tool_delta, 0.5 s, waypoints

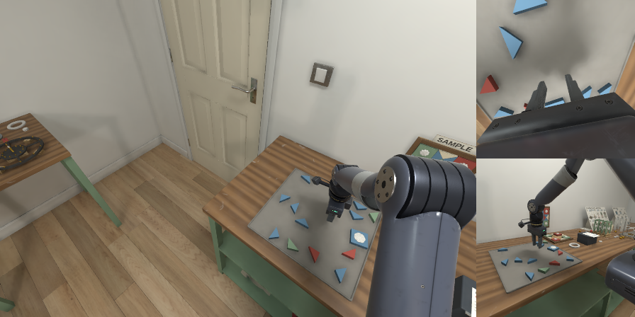R 353 708 430, 11 99 3, 44 -7 89, 40. Base. Camera 771, 0 70 72, 100 0 0

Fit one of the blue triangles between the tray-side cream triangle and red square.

R584450496508509517500 B500500500
